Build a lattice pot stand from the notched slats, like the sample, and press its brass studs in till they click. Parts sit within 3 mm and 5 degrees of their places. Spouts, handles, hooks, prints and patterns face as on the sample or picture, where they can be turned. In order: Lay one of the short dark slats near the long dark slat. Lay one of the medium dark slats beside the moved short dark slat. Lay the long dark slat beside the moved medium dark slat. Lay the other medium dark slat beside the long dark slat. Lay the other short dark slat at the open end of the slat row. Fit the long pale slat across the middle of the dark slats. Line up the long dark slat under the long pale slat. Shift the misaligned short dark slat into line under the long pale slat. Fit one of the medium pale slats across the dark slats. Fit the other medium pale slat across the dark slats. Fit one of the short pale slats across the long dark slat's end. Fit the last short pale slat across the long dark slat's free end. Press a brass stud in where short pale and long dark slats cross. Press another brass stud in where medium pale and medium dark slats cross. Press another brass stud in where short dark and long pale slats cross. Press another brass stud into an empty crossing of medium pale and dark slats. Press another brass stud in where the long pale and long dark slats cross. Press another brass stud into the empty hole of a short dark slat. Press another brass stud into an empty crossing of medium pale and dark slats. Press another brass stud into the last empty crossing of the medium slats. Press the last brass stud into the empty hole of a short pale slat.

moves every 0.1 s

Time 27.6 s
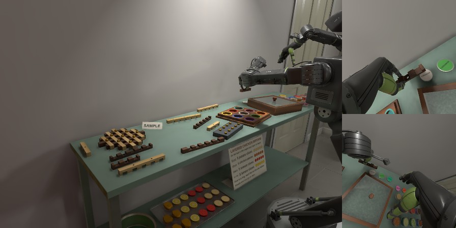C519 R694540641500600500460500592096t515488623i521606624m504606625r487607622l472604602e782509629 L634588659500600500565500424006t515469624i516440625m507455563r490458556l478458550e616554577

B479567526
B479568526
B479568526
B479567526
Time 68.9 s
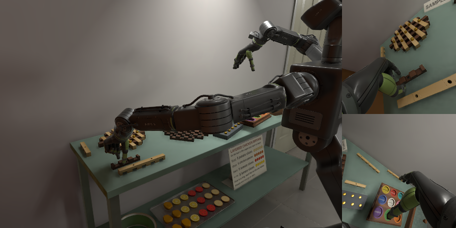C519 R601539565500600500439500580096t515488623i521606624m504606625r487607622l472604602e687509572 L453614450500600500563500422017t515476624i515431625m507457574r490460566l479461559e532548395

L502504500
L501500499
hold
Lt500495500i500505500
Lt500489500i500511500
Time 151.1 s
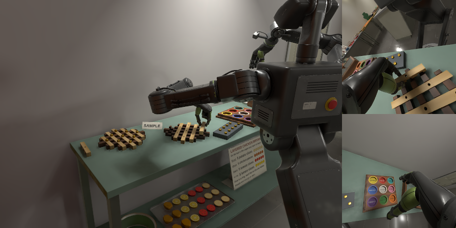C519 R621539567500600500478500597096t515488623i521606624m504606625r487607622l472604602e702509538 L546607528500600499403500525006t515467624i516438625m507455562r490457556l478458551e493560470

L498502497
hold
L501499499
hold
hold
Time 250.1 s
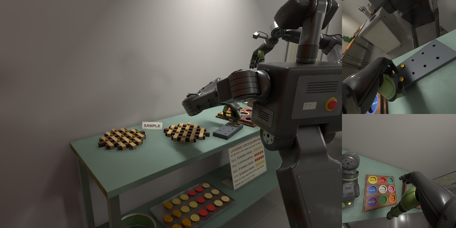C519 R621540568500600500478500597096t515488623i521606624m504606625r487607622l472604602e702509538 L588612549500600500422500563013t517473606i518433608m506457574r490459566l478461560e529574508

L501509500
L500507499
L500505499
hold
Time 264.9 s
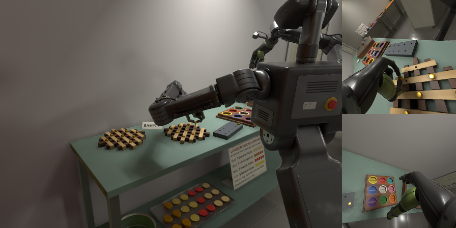C519 R621539567500600500478500597096t515488623i521606624m504606625r487607622l472604602e702509538 L536609536505600501401505488002t518466606i521443608m506455563r490458556l478458551e494569463

Lt502490495i500513492r500499500
L500502498501500501500t503484491i501518487
L500506497t503482490i501519486
L500508497t504481489i502520486
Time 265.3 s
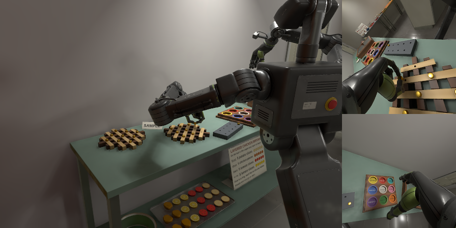C519 R621539567500600500478500597096t515488623i521606624m504606625r487607622l472604602e702509538 L536610535504600502401504488002t518466606i520443608m506455563r490457556l478458551e494569463

L500508498
L501506499t503481489
L501503500
hold
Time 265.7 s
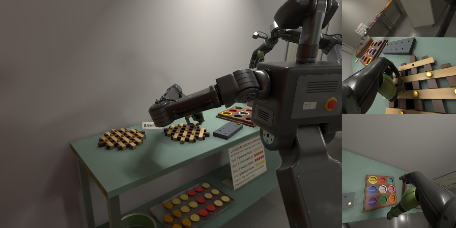C519 R621540567500600500478500597096t515488623i521606624m504606625r487607622l472604602e702509538 L536613535504600502401504488002t519467607i518443609m506455563r490457556l478458551e494570462

L501500499
hold
hold
L501503499
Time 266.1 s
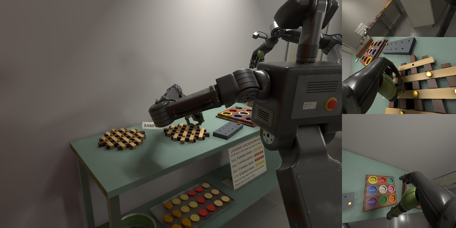C519 R621539567500600500478500597096t515488623i521606624m504606625r487607622l472604602e702509538 L536613535504600502401504488002t519467607i518443609m506455563r490457556l478458551e494570462

L501507499
L500510499
L500512499e500501500
L500513499
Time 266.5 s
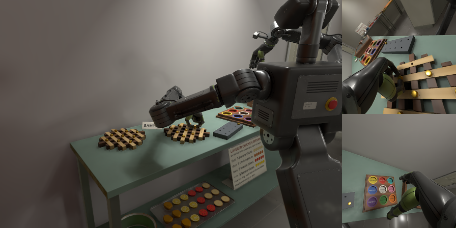C519 R621539567500600500478500597096t515488623i521606624m504606625r487607622l472604602e702509538 L536616535504600502401504488002t519467606i518443608m506455563r490457556l478458551e494570462

L499514499
L499513498t501480489i504519488
L499514499
hold
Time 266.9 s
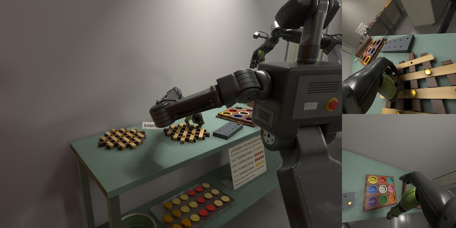C519 R621539567500600500478500597096t515488623i521606624m504606625r487607622l472604602e702509538 L536617535504600503401505487002t519466605i518443608m506455563r490457556l478458551e494571462

hold
L500507498t501485493i503515492
L500501497t500495498i501506498
L500499498t500501500i500499500
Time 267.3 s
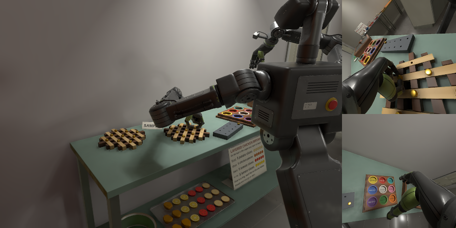C519 R621540568500600500478500597096t515488623i521606624m504606625r487607622l472604602e702509538 L536617535504600502401504488002t519466606i518443608m506455563r490457556l478458551e494571462

L501498498t500504500i500497500
L501497498t500506500i500495500
L501496498t499508501i499490499m500501505r500502503l501502502
L501494499t499503501i499493500m500502507r500503504l500501503
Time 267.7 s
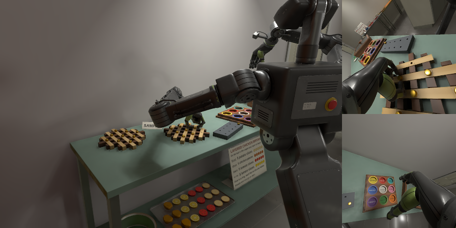C519 R621539567500600500478500597096t515488623i521606624m504606625r487607622l472604602e702509538 L536616535504600502401504488014t518474606i518434607m506456566r490458558l478459552e494570462

L501491500m500501507r500502507l500501504
L501487500t499499500m500500506l500501503
L503484500500501500500m500499504r500501503l501503504
L514481501500505500500r500500502l501501504
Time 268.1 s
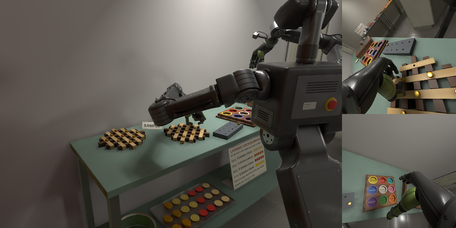C519 R620539567500600500478500597096t515488623i521606624m504606625r487607622l472604602e702509538 L536611535504600502401504489014t517473607i517433608m506457573r490460564l479461557e494569462

L527479504500510500500m500500501r500500502l501501502
L540482507500514501500m500500501l500500501
L548487509499516501500r500500501l500500501
L551492509499518501500
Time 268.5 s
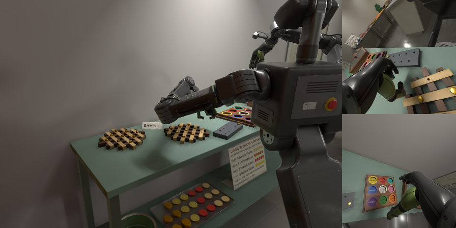C519 R621539567500600500478500597096t515488623i521606624m504606625r487607622l472604602e702509538 L551605538504600501400504508014t517473607i517433608m506456574r490460565l479461559e499572476

L551495508500518501500
L550497508501518501500
L550499509500518501500e532501541
L550502509500518501500
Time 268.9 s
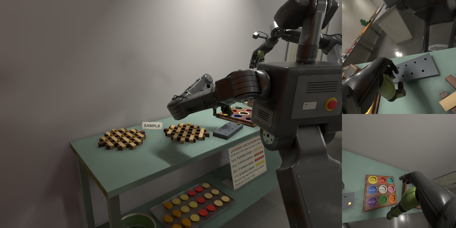C519 R621539567500600500478500597096t515488623i521606624m504606625r487607622l472604602e702509538 L576604543502600500408502538014t517473607i517433608m506456574r490460566l479461559e512574494

L549504508501517501500
L547506508501516501500
L542508507500515501500
L531511504500511501500
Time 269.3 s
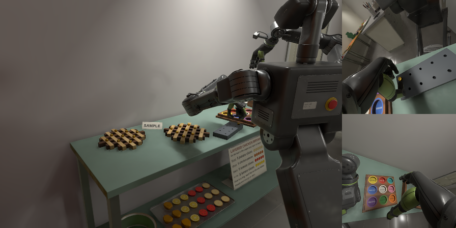C519 R621540568500600500478500597096t515488623i521606624m504606625r487607622l472604602e702509538 L596607546500600499419500559014t517473607i517433608m506456574r490460566l479461559e529574508

L519511502501507500500
L509507501501504500500
hold
L499500499
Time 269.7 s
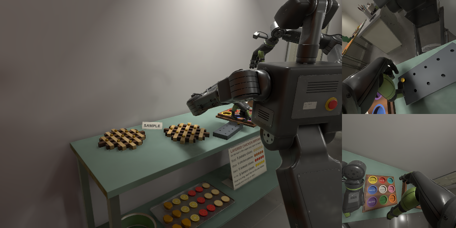C519 R621540568500600500478500597096t515488623i521606624m504606625r487607622l472604602e702509538 L599610547499600500422499563014t517473607i517433608m506456574r490460566l479461559e534575511

hold
hold
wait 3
L498499498
hold
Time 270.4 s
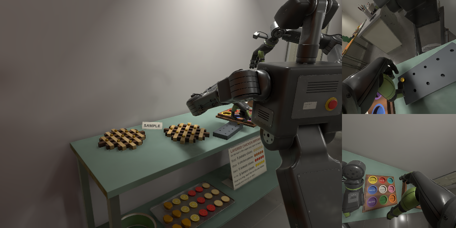C519 R621540568500600500478500597096t515488623i521606624m504606625r487607622l472604602e702509538 L599610547500600500422499563014t517473607i517433608m506456574r490460566l479461559e534575510

hold
hold
L501502500
L502505501500500499500
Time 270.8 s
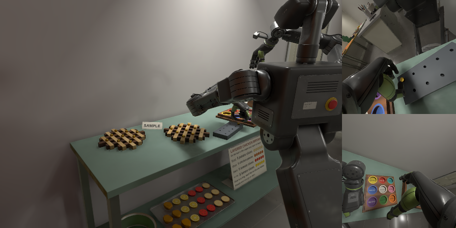C519 R621540568500600500478500597096t515488623i521606624m504606625r487607622l472604602e702509538 L599611547500600500422499563014t517473607i517433608m506456574r490460566l479461559e534575510

L501508501
L500510500
L500508499
L500504499
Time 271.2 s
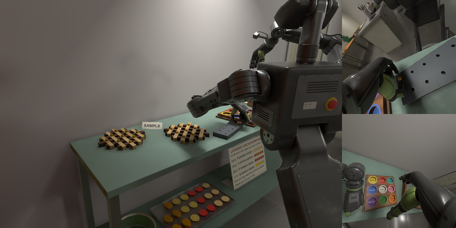C519 R621540568500600500478500597096t515488623i521606624m504606625r487607622l472604602e702509538 L599615547500600500422500563014t517473607i517433608m506456574r490460566l479461559e535577510

L500501499
hold
Lt500495500i500505500
L499499499
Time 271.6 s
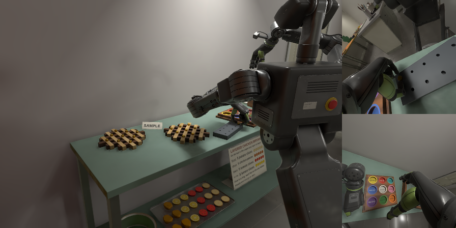C519 R621540568500600500478500597096t515488623i521606624m504606625r487607622l472604602e702509538 L599616547500600500422500563010t517471607i517435608m506456574r490460566l479461559e535577509

Li500505500
Lt500498500i501505500
Li501505500
Lt500498500i501505500
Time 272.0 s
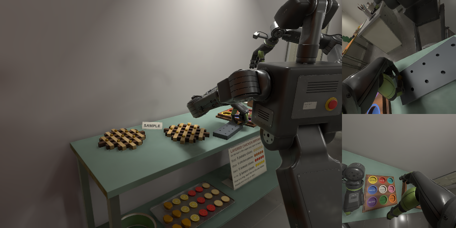C519 R621540568500600500478500597096t515488623i521606624m504606625r487607622l472604602e702509538 L599616547500600500422500563005t517468607i518440608m506456574r490460566l479461559e535577509

Lt500497500i500505500
Lt500500499i500502499
Lt501496497i501505496m500500498r500499498l500499498
Lt502492495i502508494m500500497r500500497l501500497
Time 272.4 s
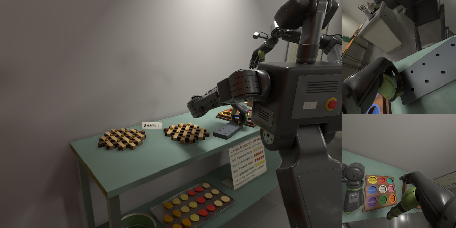C519 R621540568500600500478500597096t515488623i521606624m504606625r487607622l472604602e702509538 L599615547500600500422500563002t517467606i519443608m507456573r490459565l479461558e535577509

Lt501491496m500500497r500500497l501500497
L500495498t501491496i502509495m500500497r500500497l501499498
L500491498m500500497r500500497l500500498
L500486499m500500497r500500497l500500498
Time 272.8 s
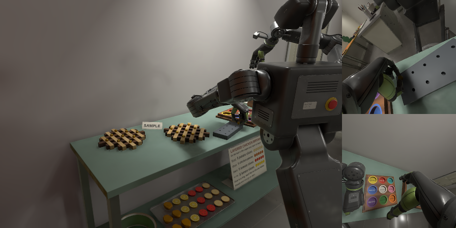C519 R621540568500600500478500597096t515488623i521606624m504606625r487607622l472604602e702509538 L599614547500600500422500563002t517466606i520443608m507456569r490460561l479460555e535577510

L498482498i501510495m500500497r500500497l500500498
L488479493500496500500
L476480489500490500500m500500497r500499498l500499498
L465484484500486499500
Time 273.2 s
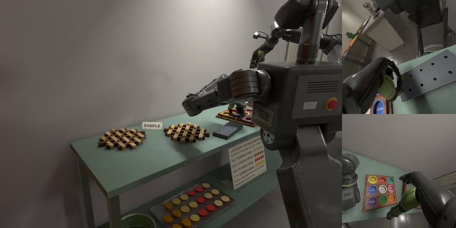C519 R621540568500600500478500597096t515488623i521606624m504606625r487607622l472604602e702509538 L594606545500600500418500557002t517466606i520443608m507456566r490460558l479460553e529575507

L458488480499484499500m500500497r500499498l500499498e457499468
L456492479499483499500e457498463
L457495480500482499500e460498459
L457498480500482498500m500499499r499499499l500499500e463497455
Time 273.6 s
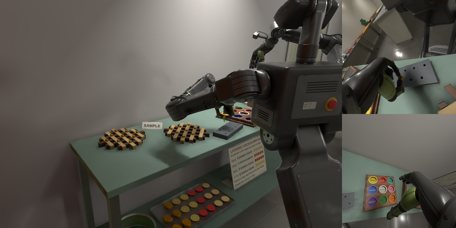C519 R621540567500600500478500597096t515488623i521606624m504606625r487607622l472604602e702509538 L575602537502600500406502534002t517466606i520443608m507456563r491459557l478459551e510574491

L457499480500483499500
L457501480500483499500
L458504480500483499500
L460506481500484499500
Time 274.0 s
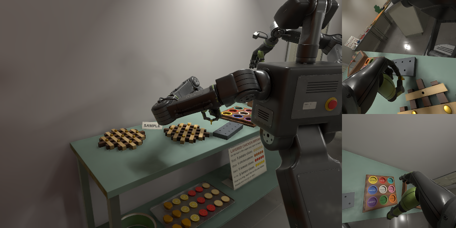C519 R621539567500600500478500597096t515488623i521606624m504606625r487607622l472604602e702509538 L554604527504600501400504505002t517466606i520443608m507455562r490458556l478458551e496571469

L464508483500486499500
L474511487500489500500
L483512492500493500500
L492507496500496500500
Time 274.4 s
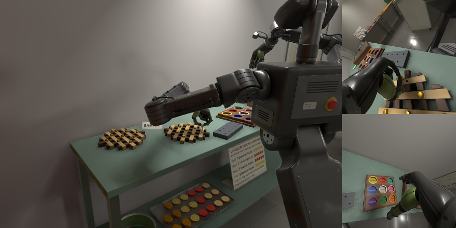C519 R620539567500600500478500597096t515488623i521606624m504606625r487607622l472604602e702509538 L544608523505600502401505491002t517466606i520443608m507455562r490458556l478458551e491565454

hold
hold
hold
L501499499
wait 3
L502499500
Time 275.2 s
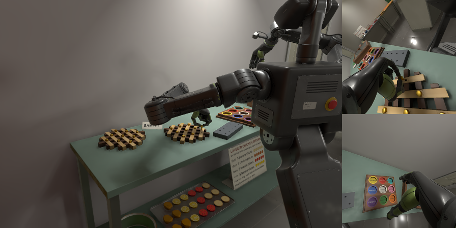C519 R621539567500600500478500597096t515488623i521606624m504606625r487607622l472604602e702509538 L543609523504600502401505489002t517466606i520443608m507455562r490458556l478458551e491565453

L503499500
hold
hold
hold
L500502498t503486493i502514491m500500501r500499500
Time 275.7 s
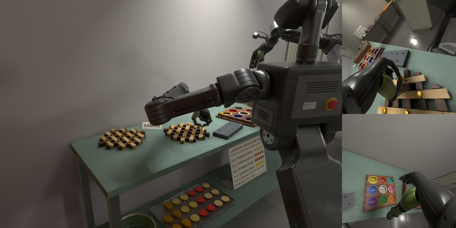C519 R621539567500600500478500597096t515488623i521606624m504606625r487607622l472604602e702509538 L544609523504600502401505489002t517466606i520443608m507455562r490458556l478458551e491565453

L499505498t504482489i503518487
L500507498
L501507498t502480489i504519487
L501506499m500500499
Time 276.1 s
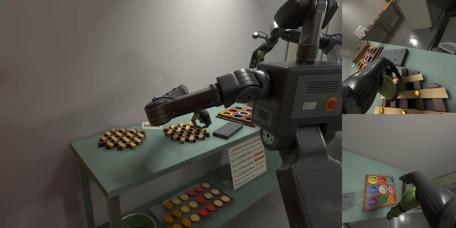C519 R621539567500600500478500597096t515488623i521606624m504606625r487607622l472604602e702509538 L543612522505600502401505489002t519466606i518443608m507455563r490457556l478458551e491566452

L500504500500500500500t502481489
hold
hold
hold
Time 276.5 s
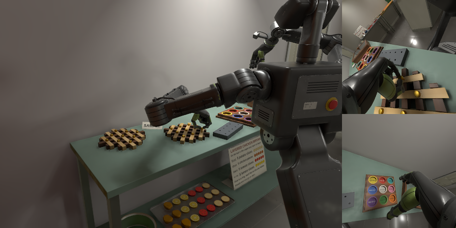C519 R621539567500600500478500597096t515488623i521606624m504606625r487607622l472604602e702509538 L543612522505600502401505489002t518466606i519443608m507455562r490457556l478458551e491566453

L500499499
L500496499
L501495499
L501496499
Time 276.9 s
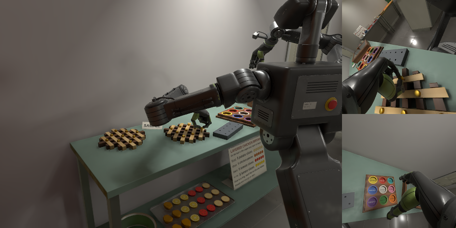C519 R620540568500600500478500597096t515488623i521606624m504606625r487607622l472604602e702509538 L543611522505600502401505489002t518466606i519443609m507455562r490457556l478458551e491565453

hold
L501498499
hold
hold
L501500499
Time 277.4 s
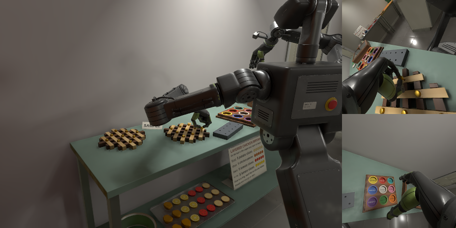C519 R621539567500600500478500597096t515488623i521606624m504606625r487607622l472604602e702509538 L543611522505600502401505489002t518466606i519443609m507455562r490457556l478458551e491565453

L501501499
L501504499
L501505500
L501504500
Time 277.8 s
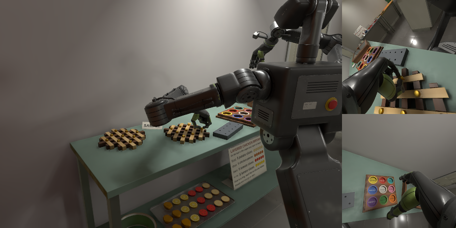C519 R621539567500600500478500597096t515488623i521606624m504606625r487607622l472604602e702509538 L543612522505600502401505489002t518466606i519443609m507455562r490457556l478458551e491566453

hold
hold
L500499499
L501496499
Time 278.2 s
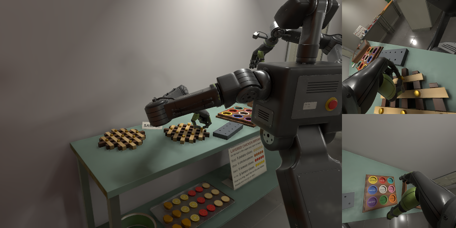C519 R621540568500600500478500597096t515488623i521606624m504606625r487607622l472604602e702509538 L543612522505600502401505489002t518466606i519443609m507455562r490457556l478458551e491566453

L501495499500500500500
hold
hold
L501498499
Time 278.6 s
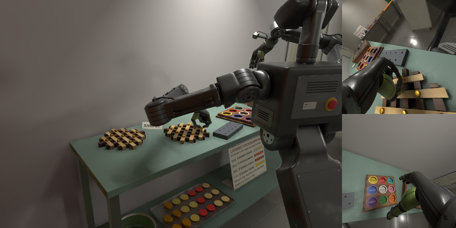C519 R621539567500600500478500597096t515488623i521606624m504606625r487607622l472604602e702509538 L543611522505600502401505489002t518466606i519443609m507455562r490457556l478458551e491565453

hold
hold
L501500499
L501501498
L501504498
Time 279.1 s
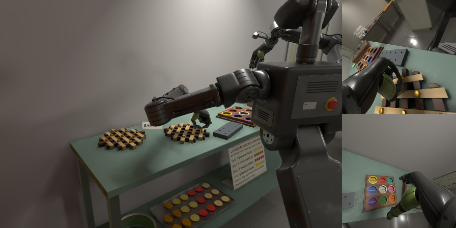C519 R621539567500600500478500597096t515488623i521606624m504606625r487607622l472604602e702509538 L543612522505600502401505489002t518466606i519443609m507455562r490457556l478458551e491565452

L501505499
L501504499
Lt501481490i504520486
hold
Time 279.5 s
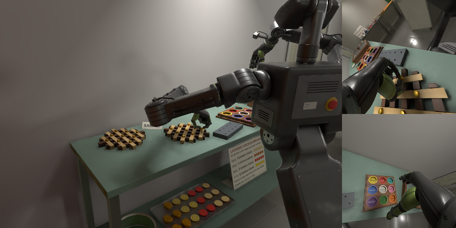C519 R621539567500600500478500597096t515488623i521606624m504606625r487607622l472604602e702509538 L543612522505600502401505489002t518466606i519443609m507455562r490457556l478458551e491566452

hold
L501499499
L501496499
L501495499
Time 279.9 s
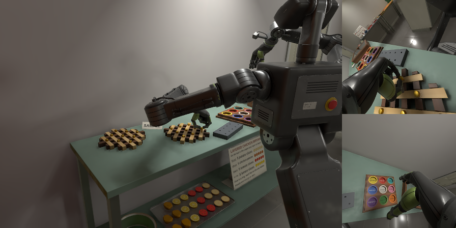C519 R620540568500600500478500597096t515488623i521606624m504606625r487607622l472604602e702509538 L543611522505600501401505489002t517466607i519444609m507455562r490457556l478458551e491566452

hold
L501497499
hold
hold
hold
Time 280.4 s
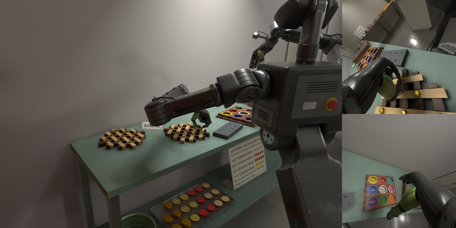C519 R621539567500600500478500597096t515488623i521606624m504606625r487607622l472604602e702509538 L543611522505600502401505489002t517466607i519444609m507455562r490457556l478458551e491565452

L501497501
L502495502
L502495502
hold
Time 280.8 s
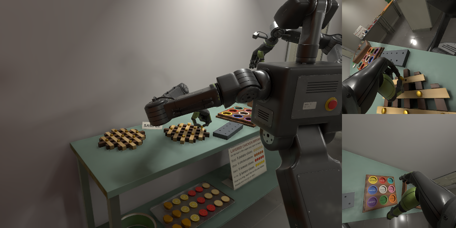C519 R621539567500600500478500597096t515488623i521606624m504606625r487607622l472604602e702509538 L543610523505600502401505489002t517466607i519444609m507455562r490457556l478458551e491565453

hold
Lt503480488
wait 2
L501503499
L501507498
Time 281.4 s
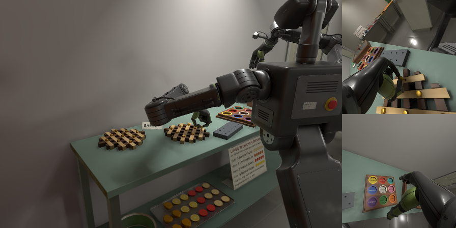C519 R621539567500600500478500597096t515488623i521606624m504606625r487607622l472604602e702509538 L543611523505600502401505489002t517466607i519444609m507455562r490457556l478458551e491566453

L501508498
L500507499
hold
L501501499
